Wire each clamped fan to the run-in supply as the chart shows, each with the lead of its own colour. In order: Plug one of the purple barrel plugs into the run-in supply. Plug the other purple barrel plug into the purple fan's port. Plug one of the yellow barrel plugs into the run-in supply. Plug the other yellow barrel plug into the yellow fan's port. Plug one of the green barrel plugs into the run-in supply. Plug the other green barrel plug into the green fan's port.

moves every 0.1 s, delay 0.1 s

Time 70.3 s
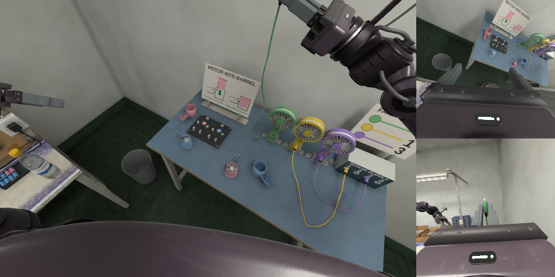C556 R535520349421466551554500584010e624571250 L399574332547573549588468464110e385509219

hold
hold
hold
hold
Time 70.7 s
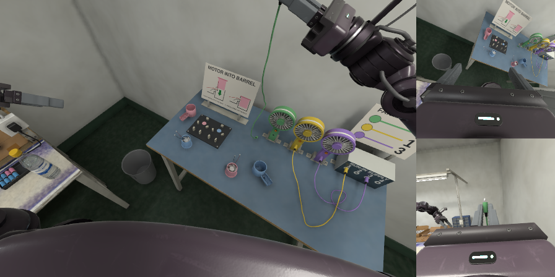C556 R535520349421466551554500584010e624571250 L399573331547573550588468464110e385509219

hold
hold
hold
R509500492
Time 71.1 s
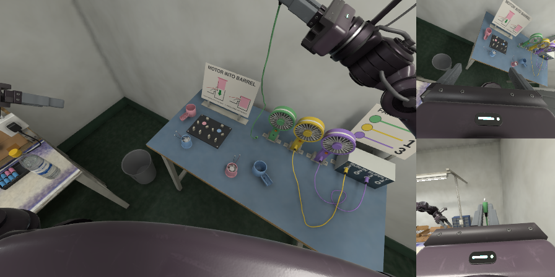C556 R535520349421466551554500584010e624571250 L399574331547573550588468464110e385509219

R518500486
R530501479
R539501474
R540502472500500500500
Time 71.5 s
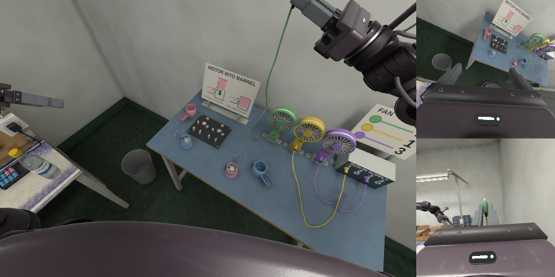C556 R540520346421466551554500584010e628568241 L399574331547573549588468464110e386509219

R538502473499500500500
R534502475497500500500
R530502477495501499500e498422468
R529502478494501498500e490438471
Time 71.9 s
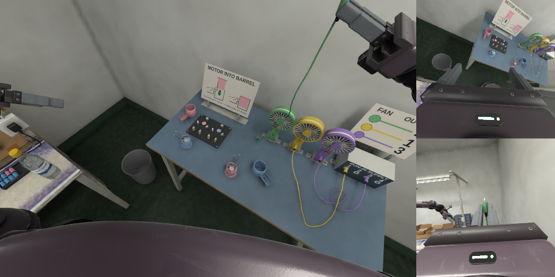C555 R557522335421467552555501584010e632545221 L399573332547573550588468464110e385509220

R533501478493502497500e486456470
R539504474489504496500
R546506470484506494500
R548506469481508492500
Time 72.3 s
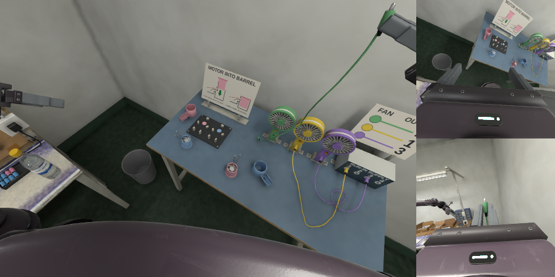C556 R573524324422479559558510580010e625520206 L399574332547573549588468464110e385509219

R547507470479510491500
R545511473478512490500
R543514476477514488500e461475474
R541518479477515487500e464482476
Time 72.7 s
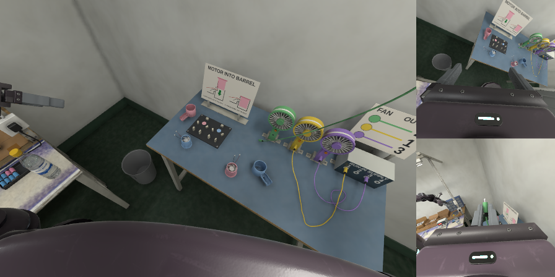C555 R593528312431510572572524565010e609504191 L399573332547573550588468464110e385509220

R538520480477516487500e468488481
R536523482478516488500e478497482
R533524483480516489500e489506485
R533529484480517488500e496505492
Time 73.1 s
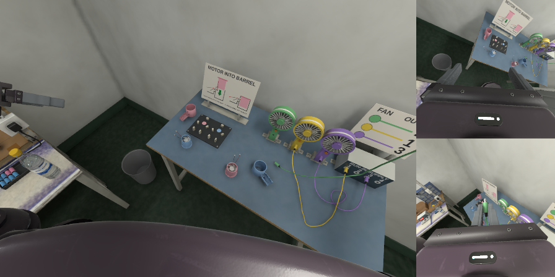C555 R610536304454546576589527537010e596499182 L399573332547573550588468464110e385509220

R534535484479518488500e498498501
R533540486480519489500e503494508
R532545488482519490500e510496512
R529550491484519491500e519503514
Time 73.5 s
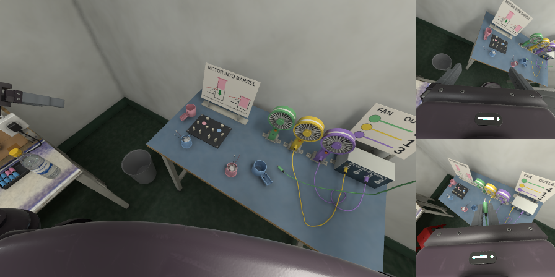C555 R624551298483573566598518505010e595500181 L399573332547573550588468464110e385509220

R527553494486518493500e529513515
R525555495489517495500e535522517
R524556496491516496500e531520519
R522557497493515497500
